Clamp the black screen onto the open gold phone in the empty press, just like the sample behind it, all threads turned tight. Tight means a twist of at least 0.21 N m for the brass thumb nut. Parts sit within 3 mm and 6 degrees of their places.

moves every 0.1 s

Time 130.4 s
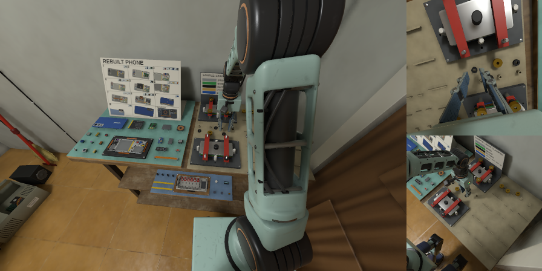C549 R529629375501600499401501510032e522511301 E500549

R500518499
R500509499
hold
hold
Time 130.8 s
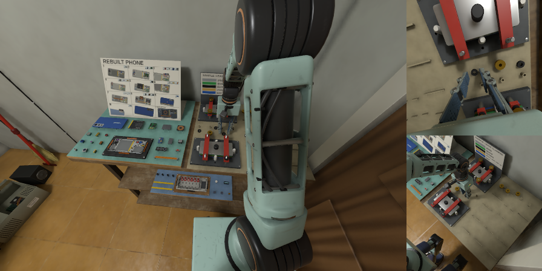C549 R529633375501600500401501511032e522513304 E500549

hold
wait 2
R500503500
R500506500
R500508500
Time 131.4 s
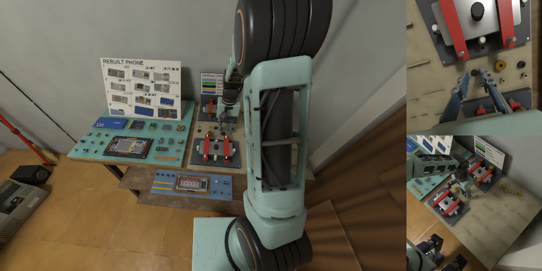C549 R529634375501600500401501511032e522513304 E500549

R500507500
R500505500
hold
hold
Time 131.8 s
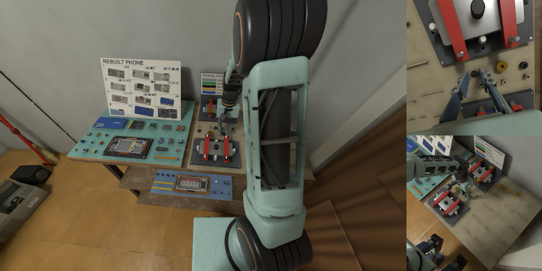C549 R529636375501600500401501511032e522514305 E500549

R499500500500500500480
hold
R500500500
hold
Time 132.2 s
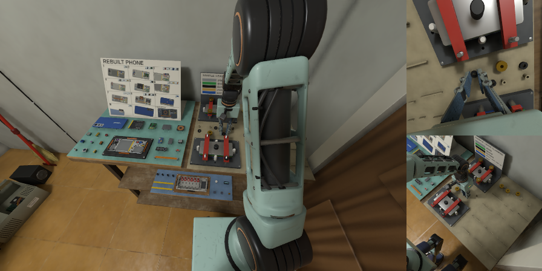C549 R529636375501600500401501511018e522514305 E500549

hold
hold
R500499500500500500492
hold
R500500500
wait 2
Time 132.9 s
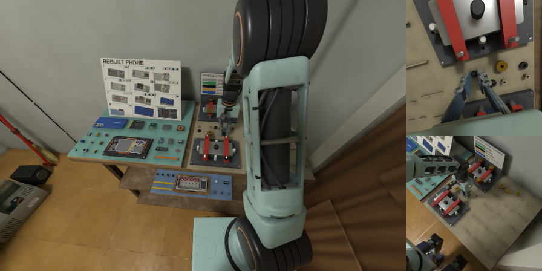C549 R529636375501600500401501511018e522514305 E500549

hold
hold
Re495500499
Re486502499
Re479503499
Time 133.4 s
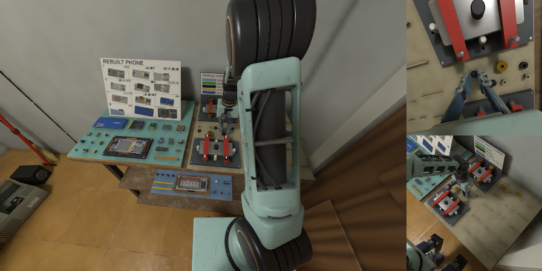C549 R529636375501600500401501511018e519514305 E500549

Re476504499
Re475506499
Re475508499
Re474509500
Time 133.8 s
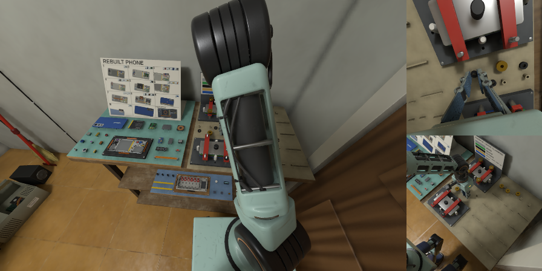C549 R529636375500600500401500511018e509517305 E500549

Re473510500
Re472512501
Re471514501
Re471517501
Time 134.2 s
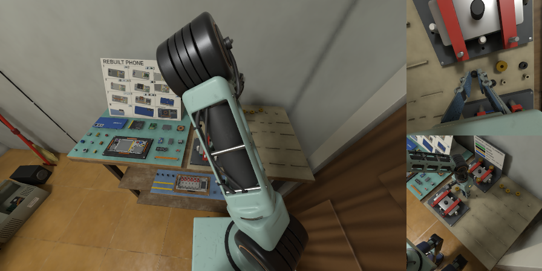C549 R529636375500600500401500511018e497522306 E500549

R501500501e470520501
Re471521502
R500495500501500500500e480513499
R500488499e485507496
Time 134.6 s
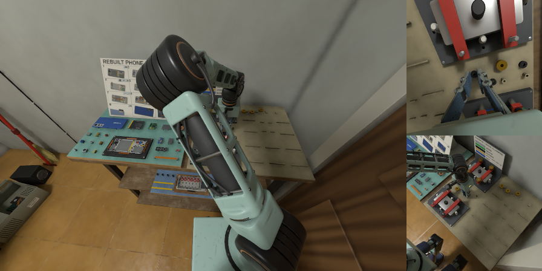C549 R529635375500600501401500511018e487529306 E500549

R497476496
R496464492
R490462482
R483466472e497480461
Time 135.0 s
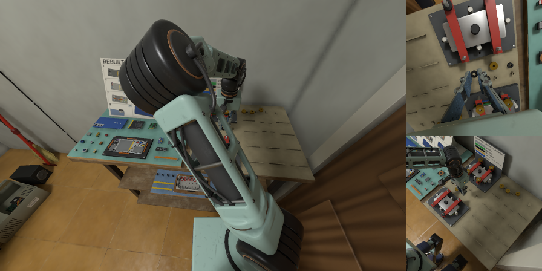C549 R526622371500600501401500511018e487523297 E500549

R478476463e494482455
R476486458e494485453
R474494456
R474499456
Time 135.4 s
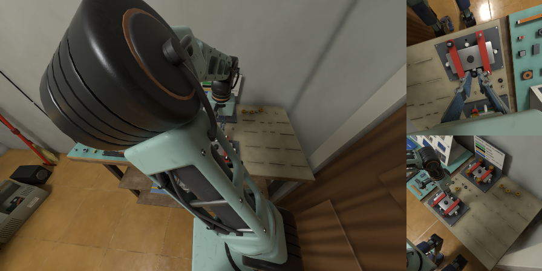C549 R514615352500600501401500511018e484515276 E500549

R474502455
R474503456e493499454
R478504464499500499500e492503463
R484505474e494504474
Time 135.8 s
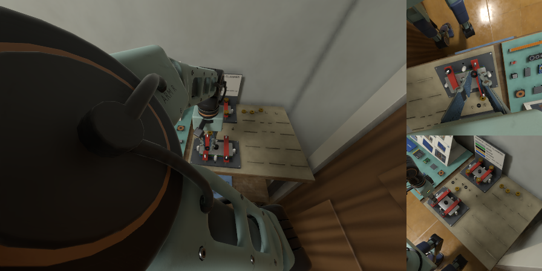C549 R504617335501600501401501511018e482514257 E500549

R492506486
R497505495
hold
hold
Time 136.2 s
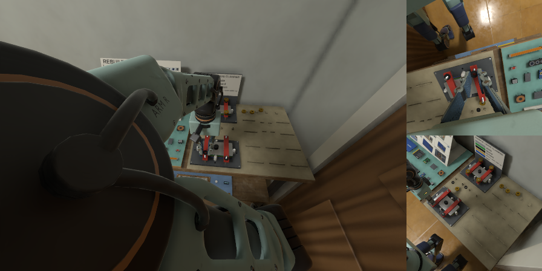C549 R503618333501600500401501511018e481515253 E500549

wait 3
R500501500
R500501499499500501500
R500502498
R500504499
